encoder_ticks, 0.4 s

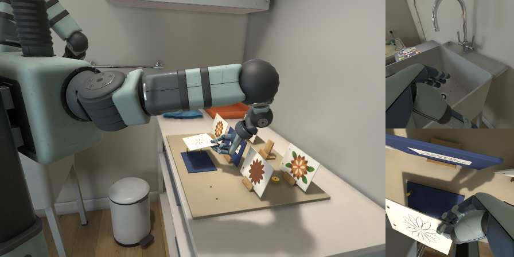R joints 115 61 45 87 53 -50 27, 448 -281 108, -11 97 -23, -1 -23 -97, 0, tips 13 32 105, 20 42 106, 6 43 106, -9 35 48. L joints 166 12 16 144 71 -14 124, 349 396 264, 53 35 -77, 55 -83 0, 81, tips 13 10 103, 18 -89 104, 3 -89 105, -11 -90 102. Torso joints 705. Base. Camera -233 -599 472, 79 48 -38, 53 -85 4
3360,2747,2564,3043,2653,1475,2351,0,13,32,105,20,42,106,6,43,106,-9,35,48,3937,2183,2225,3685,2853,1888,3456,81,13,10,103,18,-89,104,3,-89,105,-11,-90,102,705,0,0,2048

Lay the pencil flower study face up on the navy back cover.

3308,2746,2567,3037,2609,1482,2362,0,14,39,102,19,38,104,5,40,104,-9,36,48,3938,2183,2225,3686,2853,1888,3456,81,13,10,103,18,-89,104,3,-89,105,-11,-90,102,705,0,0,2048
